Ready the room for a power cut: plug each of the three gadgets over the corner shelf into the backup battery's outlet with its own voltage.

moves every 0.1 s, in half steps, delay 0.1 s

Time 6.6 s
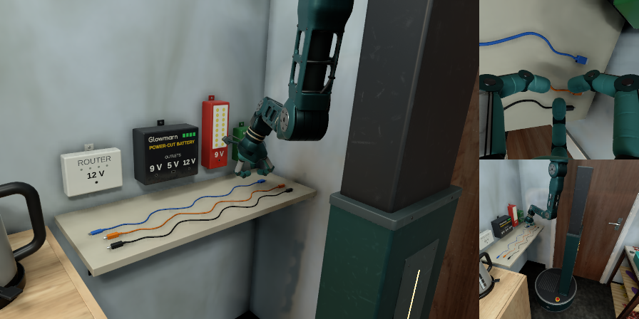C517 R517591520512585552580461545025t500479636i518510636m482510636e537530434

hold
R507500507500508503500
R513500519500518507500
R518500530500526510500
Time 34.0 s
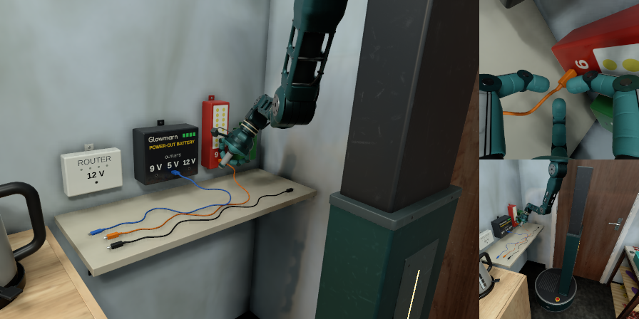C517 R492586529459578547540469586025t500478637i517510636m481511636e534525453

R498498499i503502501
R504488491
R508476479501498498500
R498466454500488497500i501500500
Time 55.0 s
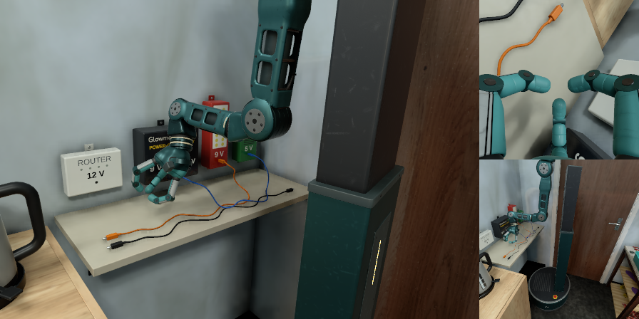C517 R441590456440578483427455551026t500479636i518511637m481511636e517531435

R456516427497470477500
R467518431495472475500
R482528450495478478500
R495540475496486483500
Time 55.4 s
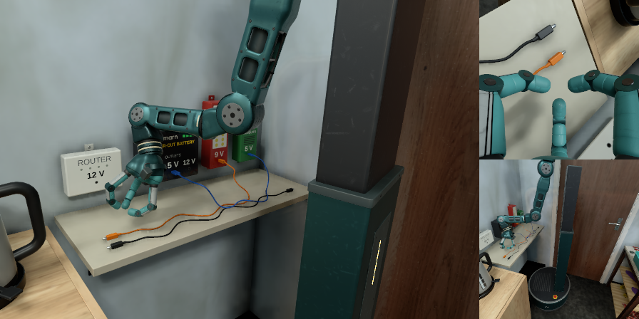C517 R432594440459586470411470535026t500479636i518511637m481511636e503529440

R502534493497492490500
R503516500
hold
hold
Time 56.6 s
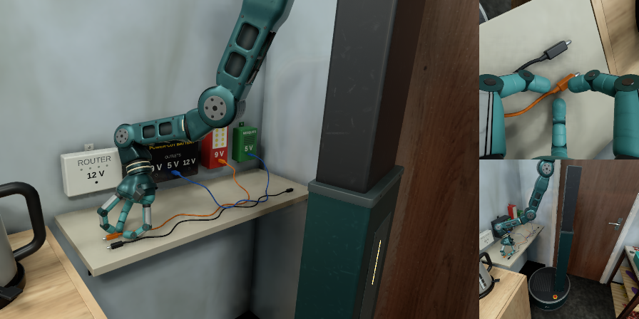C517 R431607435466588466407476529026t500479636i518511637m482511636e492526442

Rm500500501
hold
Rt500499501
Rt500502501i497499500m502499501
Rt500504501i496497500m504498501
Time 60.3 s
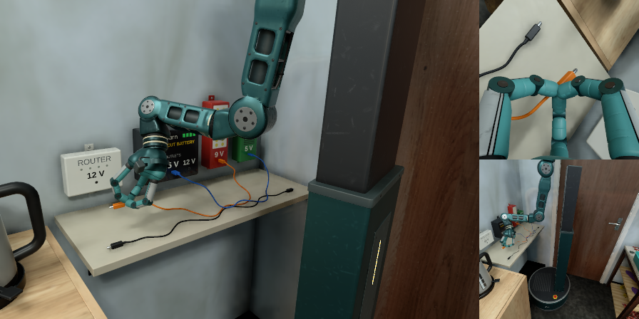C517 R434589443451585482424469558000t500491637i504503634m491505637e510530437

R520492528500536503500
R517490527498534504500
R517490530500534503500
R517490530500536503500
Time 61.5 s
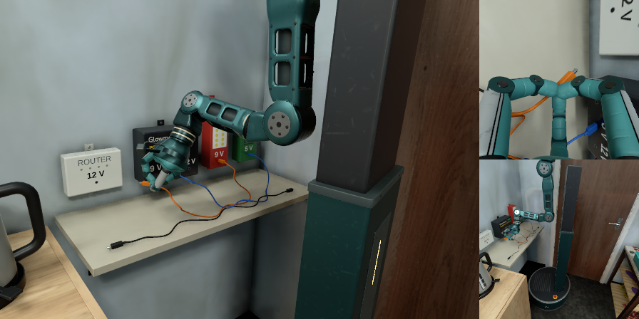C517 R446583463447581525495468595000t500491637i504503634m491505637e528530427

R517492530500536503500
R517490530500536503500
R518492529500536503500
R515498531500534503500
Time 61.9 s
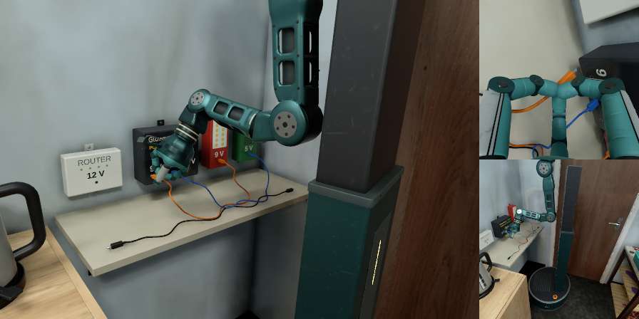C517 R450581470454581538522469593000t500491637i504503634m491505637e531530424

R513506531500532503500
R506524526500522503500
R498538520500512503500
R496526511
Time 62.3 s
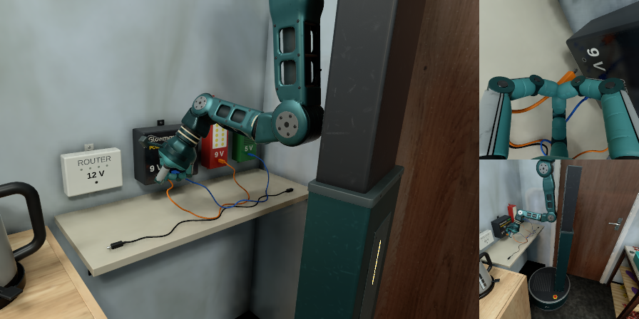C517 R453583476461580546539470587000t500491637i504503634m491505637e532530422

R500508503500502500500
hold
hold
R494498508
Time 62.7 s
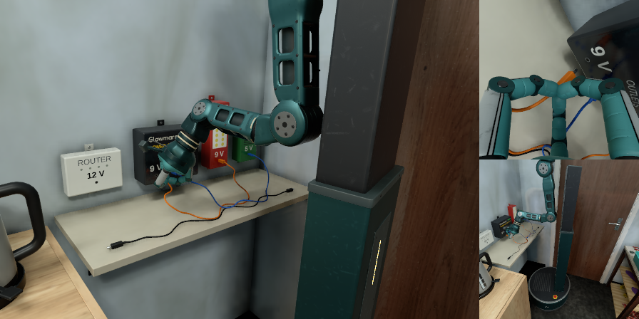C517 R452586478462580547542470586000t500491637i504503634m491505637e532530423

R487496516500498500500
R485496520
R489498514
R490500510
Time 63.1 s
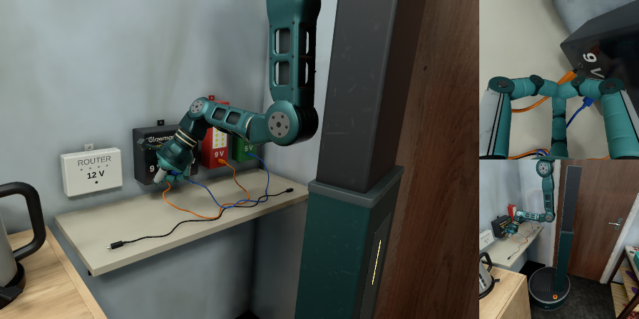C517 R450586481461580546541470586000t500491637i504503634m491505637e529530425

R494500508
R497500505
R497502503501500502500
R497502503
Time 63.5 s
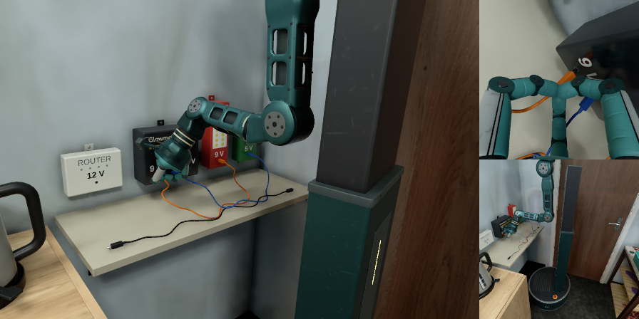C517 R449586482461580546541470586000t500491637i504503634m491505637e527530427

R498500504
R497500505
Rt500515488i484491485m520488481
R495500504t500516487i482490483m522487479
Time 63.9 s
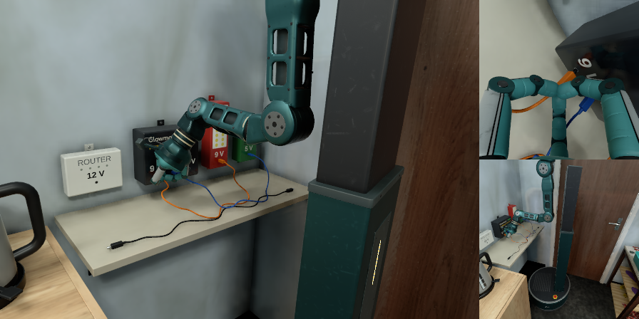C517 R449586483461579547541470586000t500491637i504503634m491505637e527531427

Rt500518485i481489480m524486476
hold
Ri480489480
R497498505
R492498509
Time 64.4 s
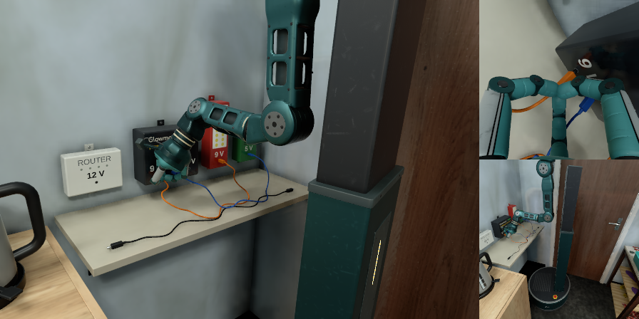C517 R449586482461579547541470586000t500491637i504503634m491505637e527531427

R487500513
R486500517
R482498520
R479498525
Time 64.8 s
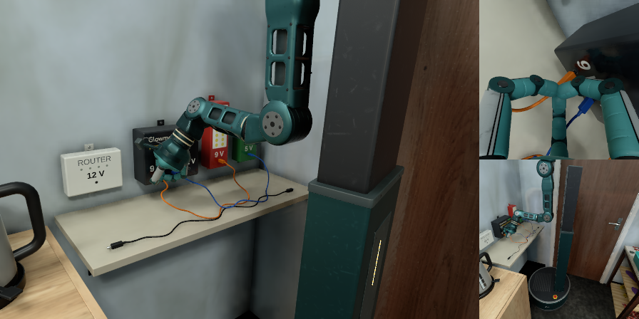C517 R448586483461580546541470586000t500491637i504503634m491505637e526531428

R476498527
R479500525
R481498521
R486498517
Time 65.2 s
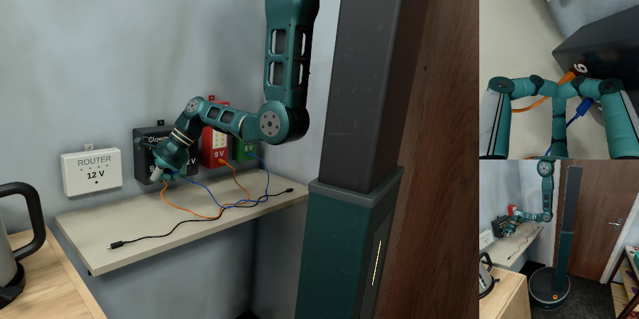C517 R447586484461580546541470586000t500491637i504502634m491505637e524531429

R487498513
R492498509
R497498505
R500498500
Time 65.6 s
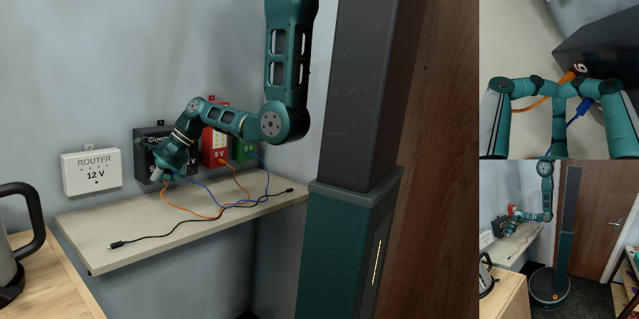C517 R447586484461580546541470586000t500491637i504502634m491505637e525531428

R503498497m524486475
R503500497t500519484
R503500497t500516487i483490484m521488480
Rt500514489i485492487m519489483
Rt500515488i484491485m520488481
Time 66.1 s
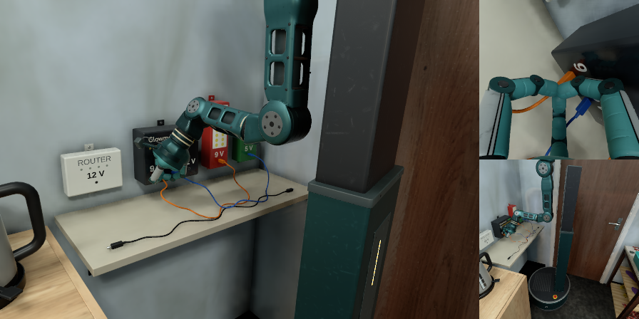C517 R447586484461579547541470586000t500491637i504502635m492505638e526531428

Rt500515487i484491484m521488480
Rt500509491i490494490m514492486
Rt500498497i503502497m501499494
Rt500489500i513507501m492505498
R505500496t500488500i513508502m490506499
Rt500489501m490506501
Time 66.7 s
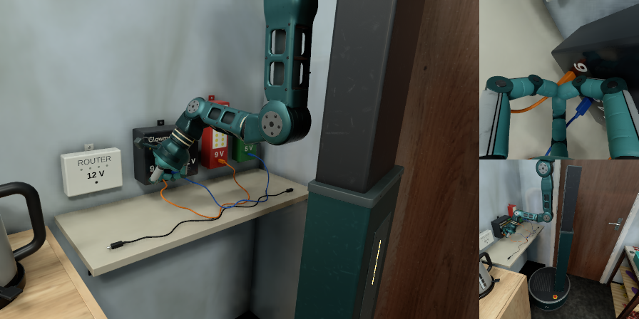C517 R447586484461579547541470586005t500488635i507504633m490506635e526531428

Rt500496500m495503501
Rt500499500m499501501
Rt500501500i502501501
hold
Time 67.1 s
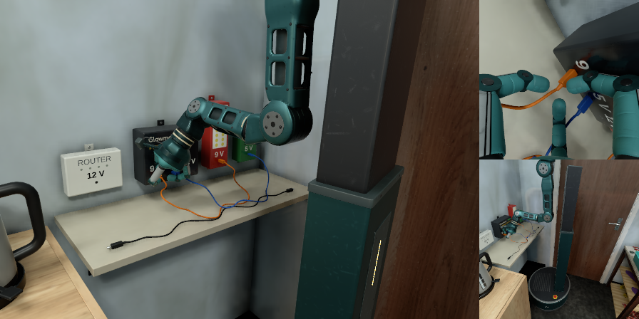C517 R448586483461579547541470586025t500478636i517510636m481511636e526531427

R500498500t500501500
R506486492i503502501
R517474483499504498500
R529464484497514500500i501500500
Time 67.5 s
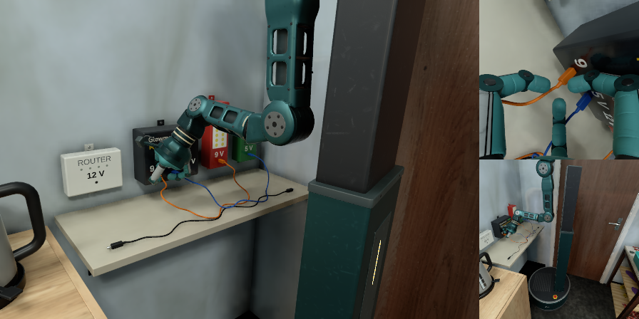C517 R449584482461579547541470586026t500479636i519511637m482511636e527530426

R536462494496526501500
R540472511493534501500i499499500
R543486527493536501500
R557498541493536501500
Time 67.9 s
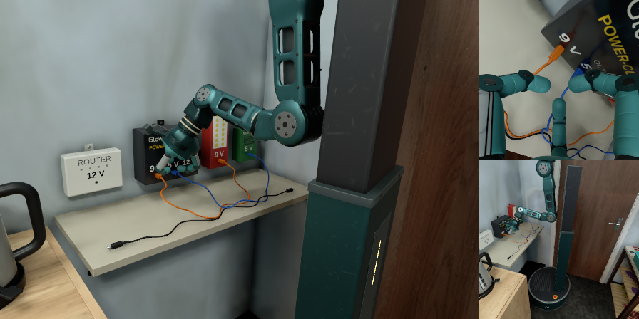C517 R457577483470581550558473577026t500479636i519511637m482510636e532530422

R572504550492536499500
R583510554492534499500
R589512552493532501500
R593512548493532501500
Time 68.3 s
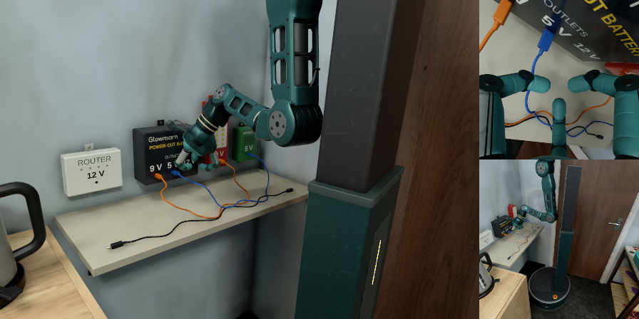C517 R474579493483584551576478561025t500479636i518511637m482510636e530529418

R592512546494534499500
R588510544495536497500
R585510541495538494500
R579508536496538493500
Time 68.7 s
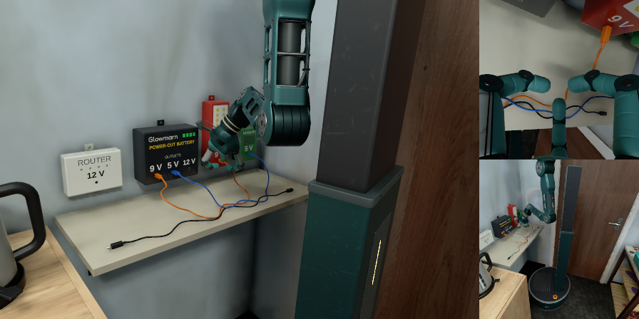C517 R494581503496587549589481541025t500479636i518511637m482510636e524529416

R574508530498538494500
R570508525499538493500
R570510523499538493500
R573512523501538494500
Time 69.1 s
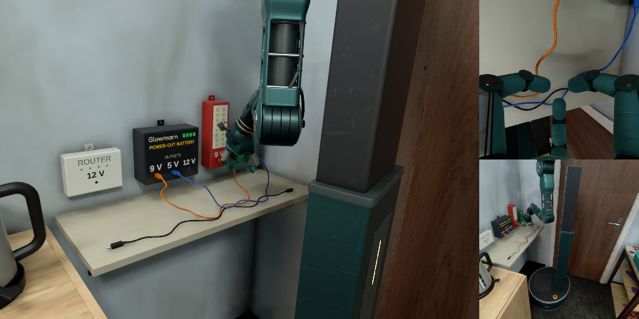C517 R510583509514588546596477514025t500479636i518511637m482510636e521530419

R579516523500538497500
R588522526499536498500
R594526526499536498500
R593536522500534500500
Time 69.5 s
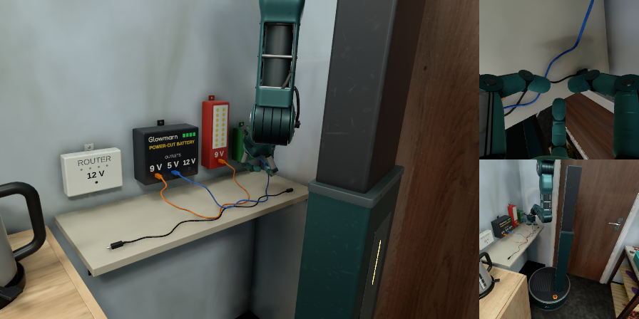C517 R529587514527588540596476488025t500479636i518511637m482510636e519530423

R583546520500530500500
R550552516500518500500
R516550510500508500500
R501532504
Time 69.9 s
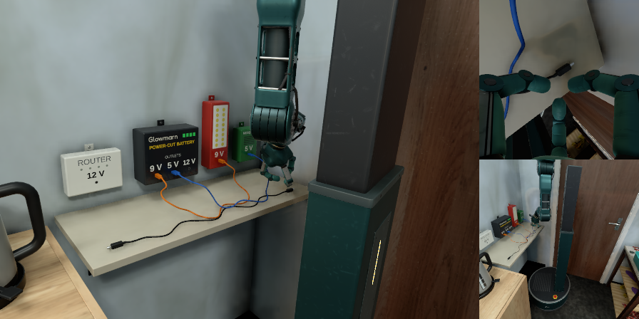C517 R543597518533588534593476471025t500479636i518511637m482510636e520531431

R498510501
hold
hold
R505510503500506500500
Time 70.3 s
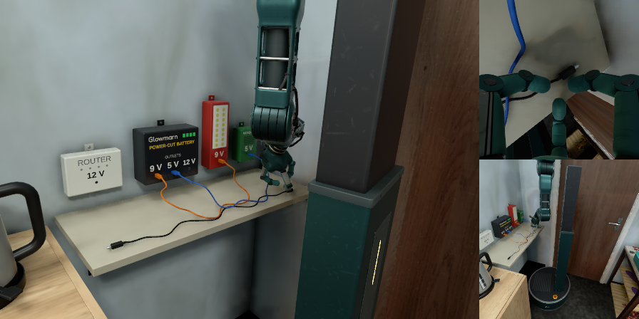C517 R543600518534588534592476470025t500479636i518511637m482510636e520531432

R512522508500510500500
R514528511500510500500
R515528509500508500500
R512522508
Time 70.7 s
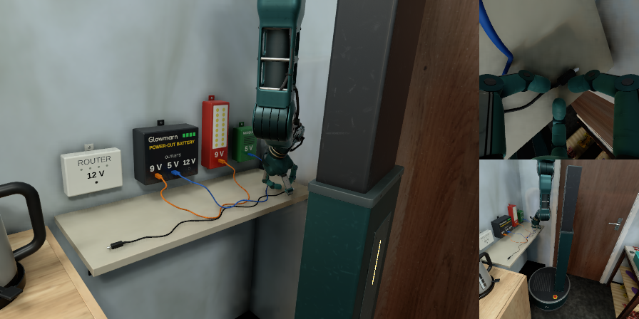C517 R546605520536588531590476464025t500479636i518511637m482510636e521531435

R507516505
R503508503
hold
hold
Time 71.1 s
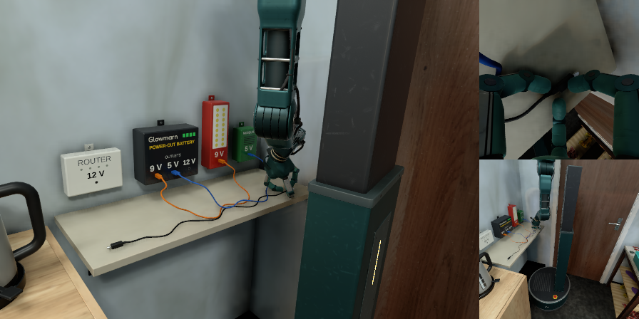C517 R547607521536588531590476463025t500480636i518511637m482510636e522531438

Rt500504501i495497500m503498501
R500508500
Rt500504501m504498501
R500508500t500504501i495497500m503498501
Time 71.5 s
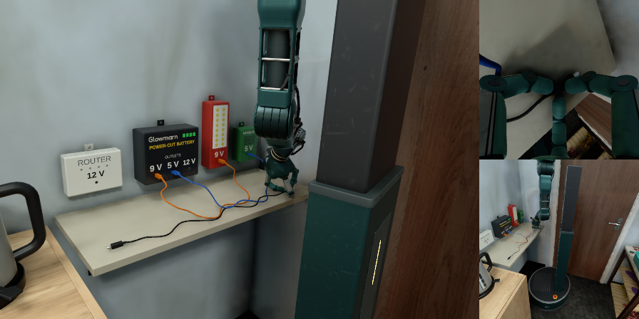C517 R547607521536588531590476463017t500483636i514508637m485509636e522531438

Rt500504500m504498500
Rt500502498i496497497m504498498
Rt500509493i487492490m513493490
Rt500510492i484491488m514492488
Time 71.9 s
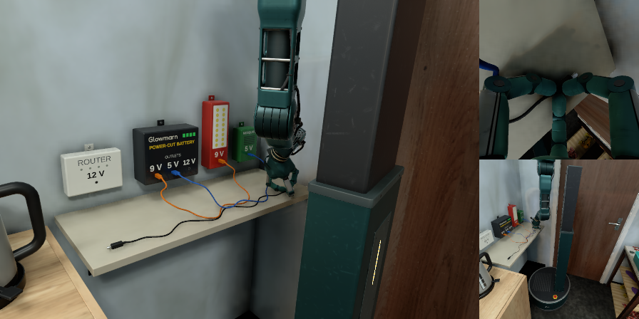C517 R548607521536588531590476463009t500487635i511507635m489506635e522531438

Rt500511493i486492491m514492489
Ri491495495m512493491
Rt500508495i493496496m511494492
Rt500509494i491495495m513493491
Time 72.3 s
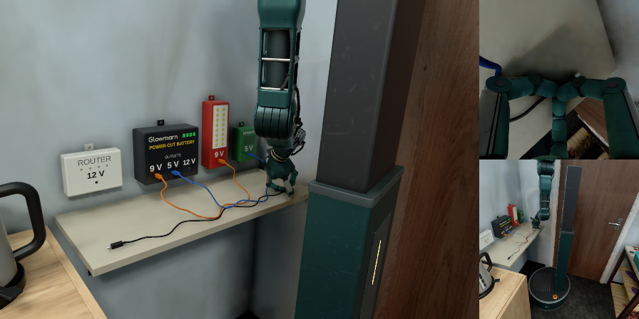C517 R547607521536588531590476463001t500489635i505503631m491505634e522531438

R499502498t500515489i485491488m519489483
R499498498t500516487i484491486m520488481
R499490498t500517487i483490485m521488480
R499480498
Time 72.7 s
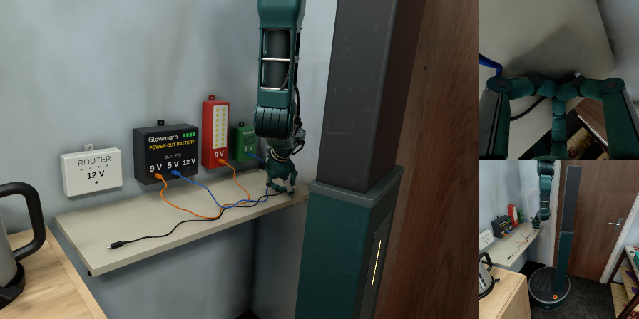C517 R547607521536588531590476463001t500490636i504503632m491505635e522531438

R499470498t500514489i486492488m518489484
R500466500t500512491i488493490m516490487
R500478500
hold
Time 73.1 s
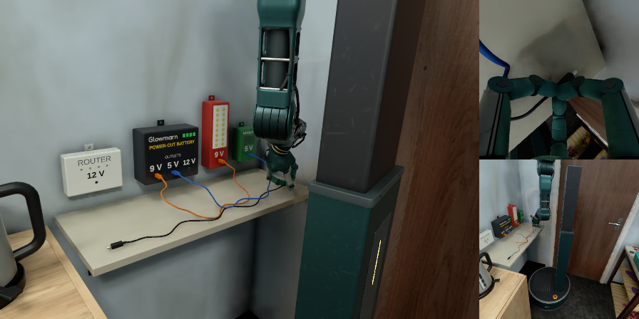C517 R547601521536588531590476463000t500490636i504502633m491505636e522531436

Rt500513490i487493489m517490486
hold
R500496500
R498474491502498499500
R490452482502494499500
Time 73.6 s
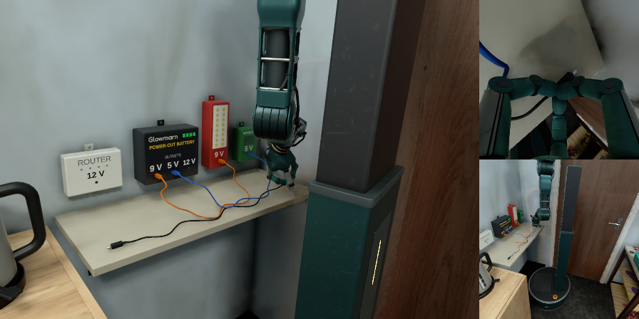C517 R547600521536588531590476463000t500490637i504502634m491505636e521531436

R463452468505482496500
R436462457506472495500t500515488i485491486m519489483
R422474452508466494500t500517486i483490483m521488480
R421482454508464494500t500518484i481489480m523487477
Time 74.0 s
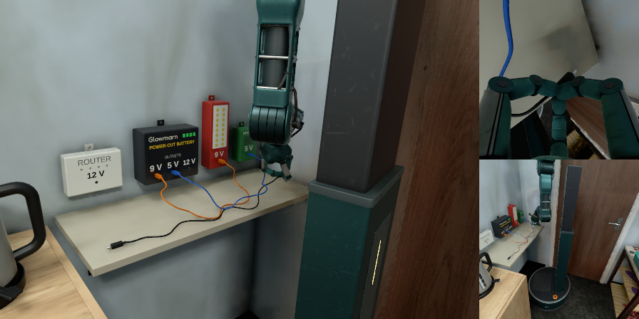C517 R540591515534586538593475474000t500490637i504502634m491505636e518531425

R425486458508464494500
R430486465507462496500
R435486471506462498500
R439488475506462498500
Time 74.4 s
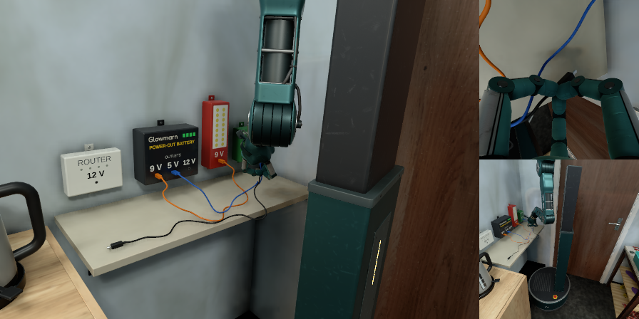C517 R523587506525582551596471498000t500490637i504502634m491505636e518528411

R445492480504464499500t500516488i484491485m520488482
R449492485503464500500t500514490i487492488m518490485
R453492487501462502500
R457494489501462502500t500514489i486492487
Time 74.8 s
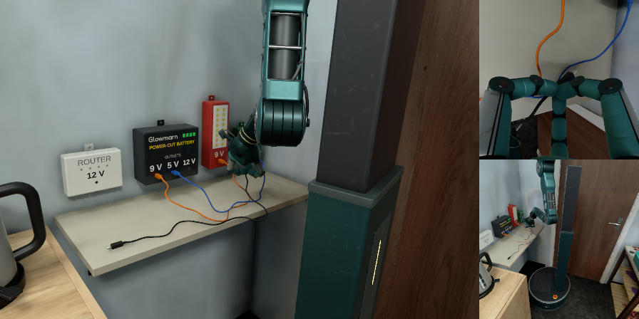C517 R510584502511580559592470524000t500490637i504502635m491505637e521527406

R457494491501462502500
R457494491501462502500
R456494490503462500500
R454494488503464500500
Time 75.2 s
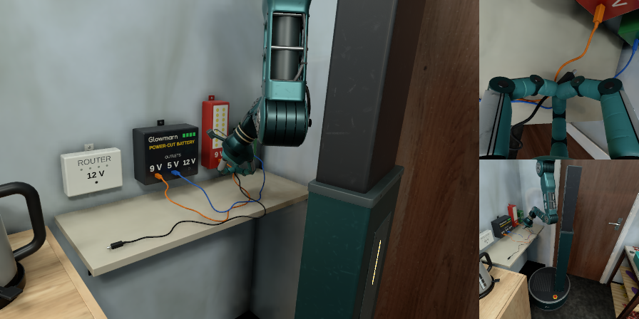C517 R500583499493579561582470549000t500490637i504502635m491505637e522527407

R453492490500464500500
R451492494500462500500
R451494496500462500500
R449494498500462500500
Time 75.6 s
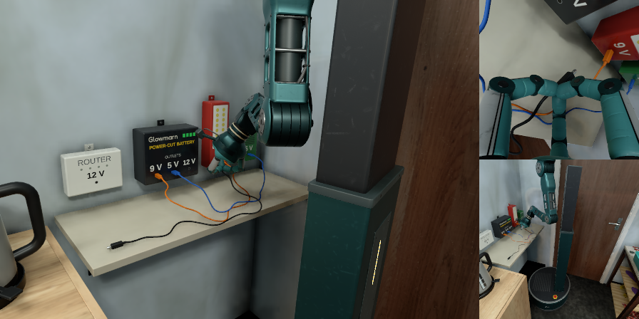C517 R489581497476578558565469569000t500490637i504502635m491505637e524528411

R446498497500464500500
R448506499500466500500
R460524505500476500500
R475536507500486500500
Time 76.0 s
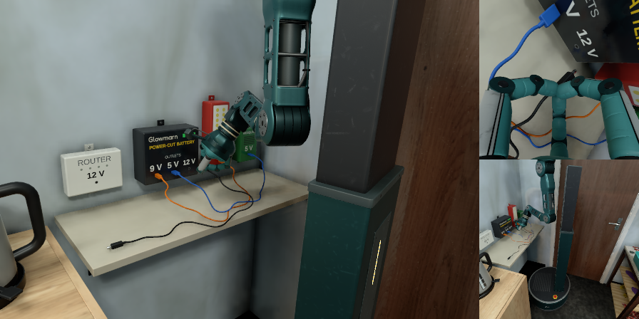C517 R477581496462578549544468584000t500490637i504502635m491505637e524530419

R487528506
hold
hold
hold
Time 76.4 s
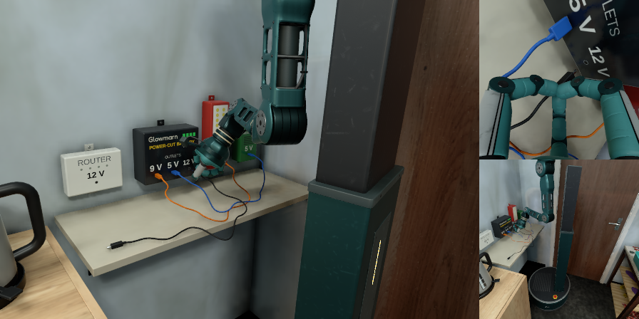C517 R474587498459578547539468587000t500490637i504502635m491505637e523530423

hold
hold
hold
hold
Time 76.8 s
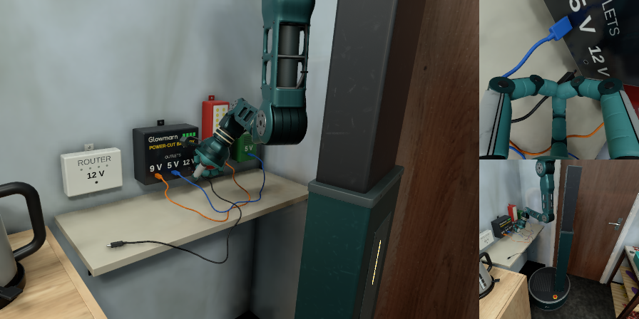C517 R474586498459578547539468587000t500490637i504502635m491505637e523530423

hold
R495496507
R489494514498500501500
R487496516
